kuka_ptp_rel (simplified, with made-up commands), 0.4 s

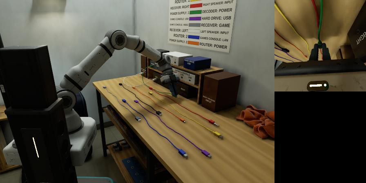R joints 54 46 76 -38 69 115, 333 -583 52, -50 -28 -82, 48 -88 0, 11. Torso joints 353. Base. Camera -763 -423 491, 93 6 -36, 5 -100 -3

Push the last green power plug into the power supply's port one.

PTP_REL {A1 -4.72, A2 -10.14, A3 8.04, A4 -2.21, A5 -4.30, A6 -8.83}
GRIP(0.0)
